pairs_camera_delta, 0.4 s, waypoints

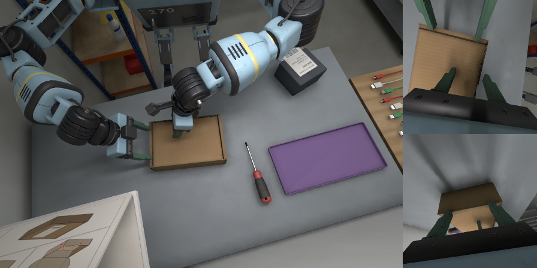R -168 27 656, 54 22 81, -11 -94 33, 84. L -81 -29 671, -28 36 89, -10 -93 35, 63. Base. Camera 703, -4 -32 -95

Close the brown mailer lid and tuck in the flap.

R: position x=-1 y=-15 z=-40 rotation rx=+0.4 ry=-0.5 rz=-0.1 grip=+1 | L: position x=-3 y=-32 z=-45 rotation rx=+1.3 ry=-0.3 rz=+0.2 grip=-1
